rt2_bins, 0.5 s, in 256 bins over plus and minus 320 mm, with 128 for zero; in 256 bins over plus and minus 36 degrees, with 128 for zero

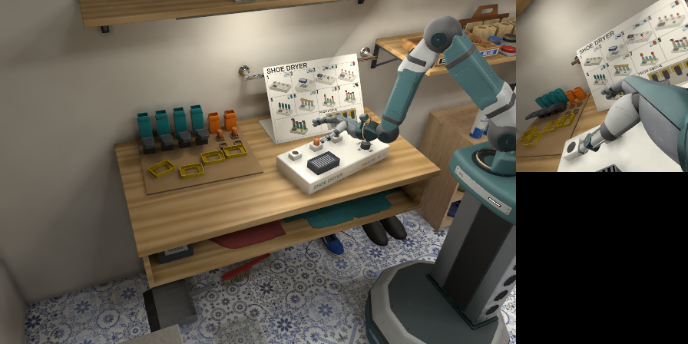R 420 -432 937, 91 -24 -35, -26 -97 0, 96, tips 15 -12 123, 24 106 124, 6 106 125. Base. Camera 1105 667 1751, -30 -73 -62, -93 37 1

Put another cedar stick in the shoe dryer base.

0 132 120 131 116 178 142 107 128 137 128 128 119 128 128 120 128 128 128 128
